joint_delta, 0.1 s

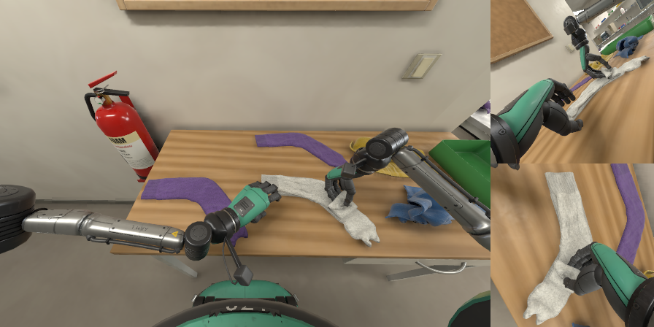R joints 18 55 -16 117 57 -97 1, 376 -297 858, -43 -26 -86, 74 44 -51, 22, tips 15 29 125, 21 65 125, 4 65 125, -12 66 122, -28 68 109. L joints 66 45 -108 132 -33 -45 93, 343 -69 884, 39 -46 -79, -53 59 -61, 44, tips 15 -17 125, 21 -76 125, 4 -76 125, -13 -76 121, -28 -79 109. Torso joints 265. Base. Head 0 43. Camera 127 0 1316, 66 0 -75, 0 -100 0

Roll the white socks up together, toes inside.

R481511526519510517502506t500496500i500503500m500503500r500504500l500504500 L500500500500500500500499t500500500m501500501l500500500 B500500500
